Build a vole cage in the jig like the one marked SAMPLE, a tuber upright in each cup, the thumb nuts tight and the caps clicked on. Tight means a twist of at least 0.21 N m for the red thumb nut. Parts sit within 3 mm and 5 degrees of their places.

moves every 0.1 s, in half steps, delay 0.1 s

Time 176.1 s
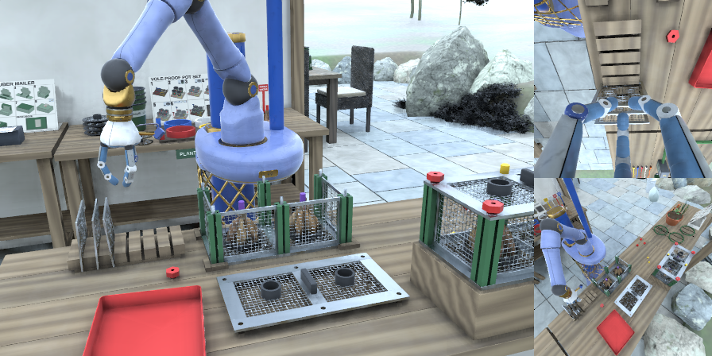C519 R407593525492600498470496405018t500483647i515509647m485509647e446488585

R463502495
R488502499
hold
hold
hold
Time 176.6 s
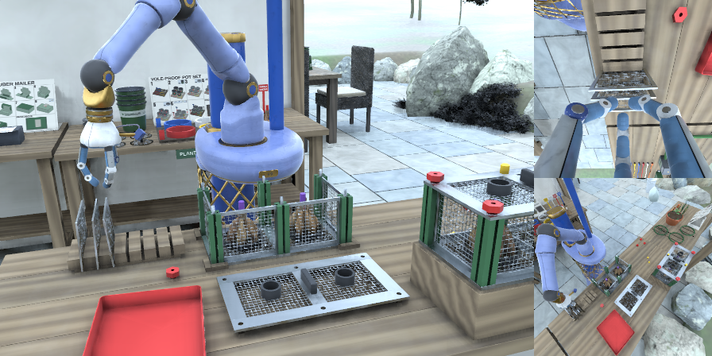C519 R398593524491600498470496405018t500483647i515509647m485509647e441491585

R500530500
R498560500
R496572500
R498566500
R500556502
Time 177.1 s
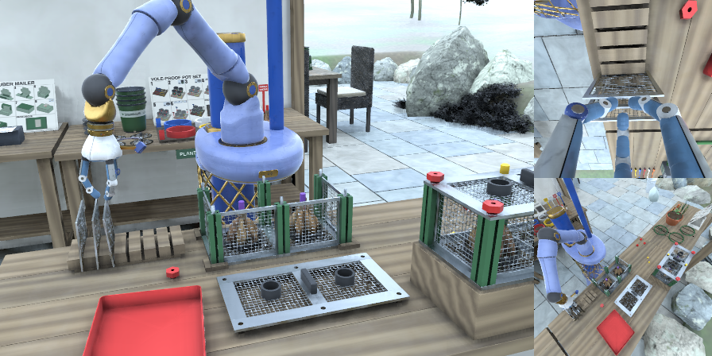C519 R397603524491600498470496405018t500483647i515509647m485509647e439494581

R500544502
R500526500
hold
hold
Rt500503500i498499500m503499500
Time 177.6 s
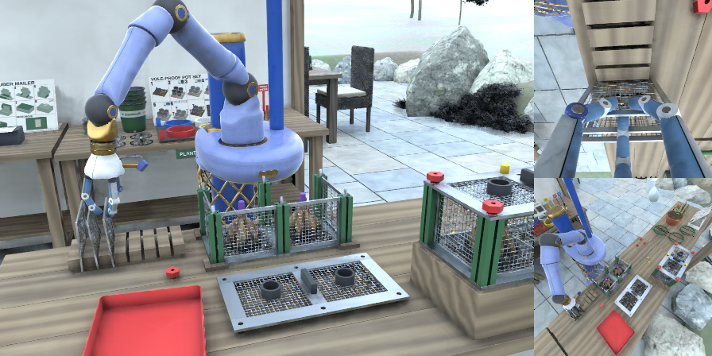C519 R397613524491600498470495405018t500483647i515509647m485508647e436499578

Rt500505500i496497500m505497500
Rt500505500
Rt500505500i495497500m505497500
Rt500505500i495498500m505497500
Rt500501500i495498500m501500500
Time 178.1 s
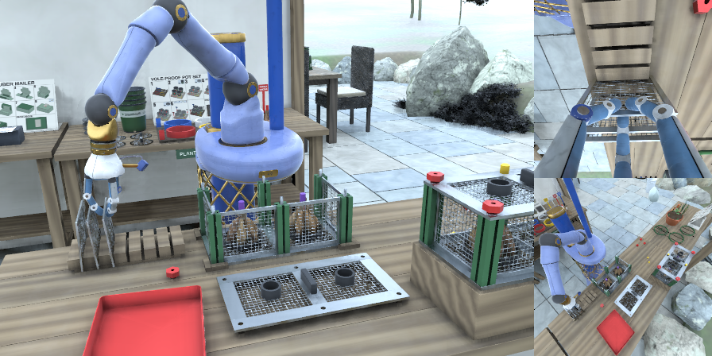C519 R397613524491600498470495405008t500489647i511506647m489506648e437499578

Rt500499500i494497500m500500499
Ri494497499
Rt500504498i495498497m507496497
Rt500509497i491496494m513492494
Rt500512494i487494490m518490490
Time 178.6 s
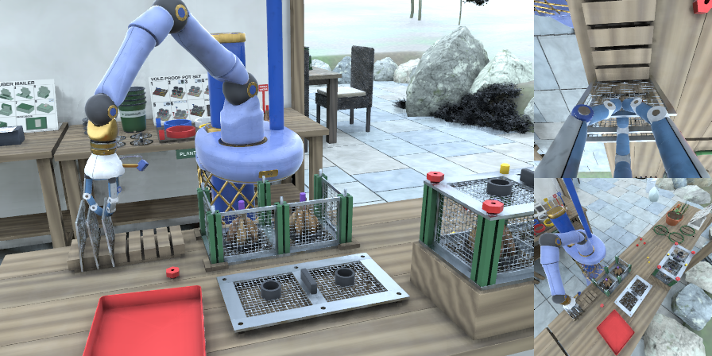C519 R397613524491600498470495405004t500490646i507503647m489506648e437499578

R500496500i486494491
R500474500m517490490
R500450500500502500500
R502432500500506500500i487495492
R510426497500510498500
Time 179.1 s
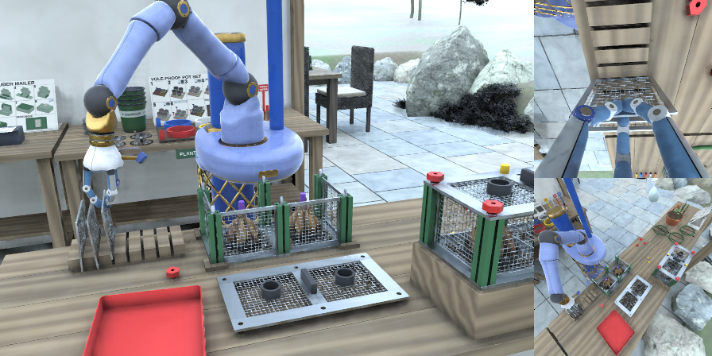C519 R397606524491600498469495405001t500492646i507502646m490506647e438496580

R531420491500522498500
R557420485500534498500
R578430480500538498500
R592444479500538498500
R599458482500538498500
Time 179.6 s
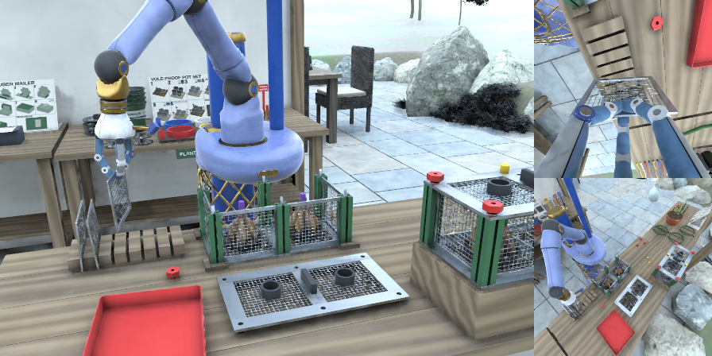C519 R410587521492600499446495416001t500492646i507502646m491506647e448487584

R605464486500536498500
R606470492502536498500
R606474498502536498500
R607476502500538498500
R609478508500538498500
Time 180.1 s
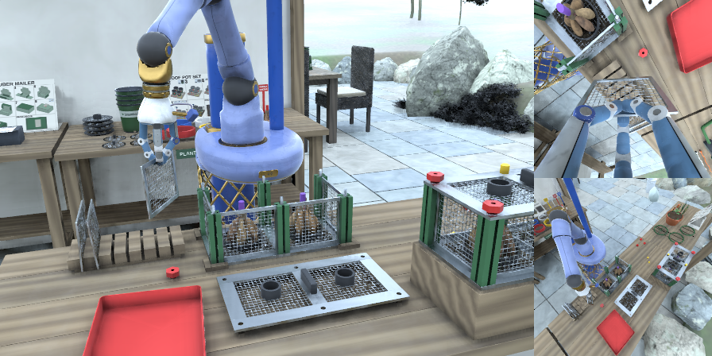C519 R438579518494600502422496438001t500492646i507502646m491506648e463481587

R608482516502538498500
R606484520502538498500
R605484526500540498500
R604484532500540498500
R602486538502540498500
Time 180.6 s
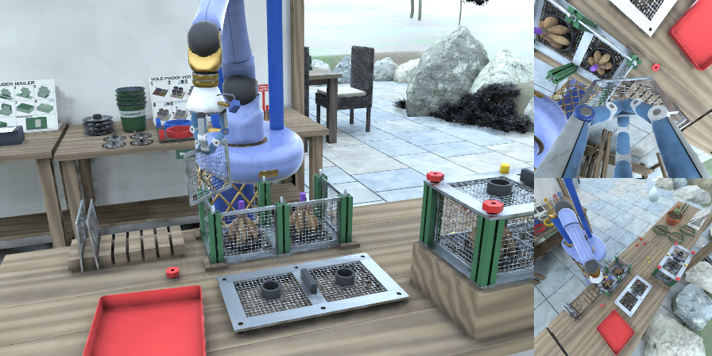C519 R466574524496600503405497469001t500492646i507502646m491506648e473477594

R599488545502542500500m516489489
R595490551502544500500
R594490557502544500500
R588490564504544500500
R583490570504544500500
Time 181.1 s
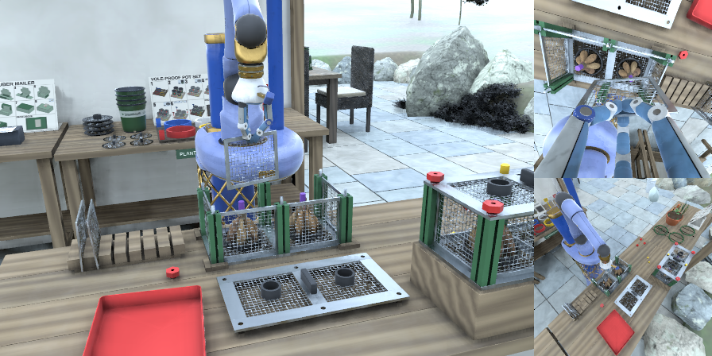C519 R492571537497600506400497507001t500492646i507502646m491506647e480473604

R578490575502536500500
R572492580502524500500
R567496586502512498500
R559502589
R543516574
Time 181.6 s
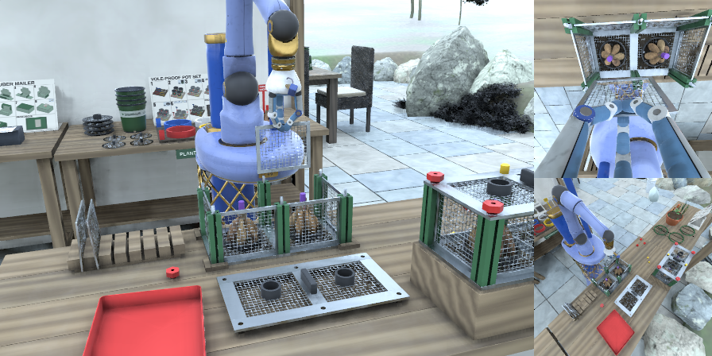C519 R511570558499600507405497530001t500492646i507502646m491506647e481471618

R527528552
R515536527
R505536510
R500524500
hold
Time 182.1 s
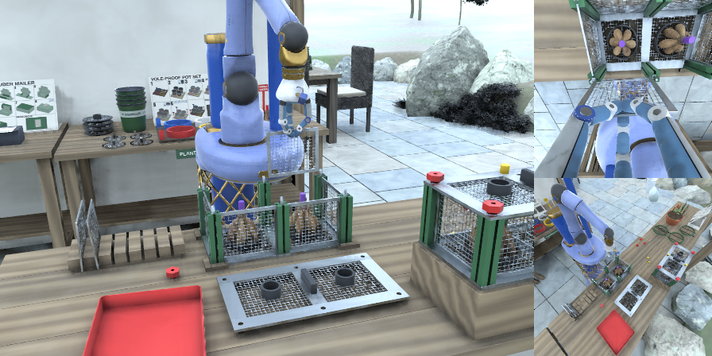C519 R516578568499600508405497530001t500492646i507501646m491506647e481470621

hold
hold
hold
R498502500502502502500
R496506502502506504500
R498506502502504504500
